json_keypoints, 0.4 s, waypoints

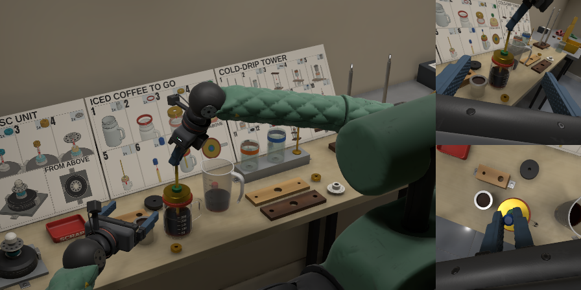R 849 18 1030, 38 22 -90, 51 -86 0, 15. L 711 203 1012, 60 -80 -7, -80 -60 0, 100. Base. Camera -573 736 1979, 75 -44 -50, -51 -86 1
{"right": {"points": [803.8, -8.9, 1138.1, 840.0, 32.8, 1030.1, 857.7, 3.2, 1030.2]}, "left": {"points": [639.4, 298.5, 1019.8, 662.9, 166.6, 1012.2, 759.3, 238.7, 1011.6]}, "base": [0.0, 0.0, 0.000]}

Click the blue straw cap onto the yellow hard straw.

{"right": {"points": [803.3, -8.8, 1117.8, 843.4, 26.6, 1009.9, 853.6, 9.4, 1009.9]}, "left": {"points": [639.1, 298.6, 1019.9, 662.5, 166.6, 1012.3, 759.0, 238.7, 1011.8]}}
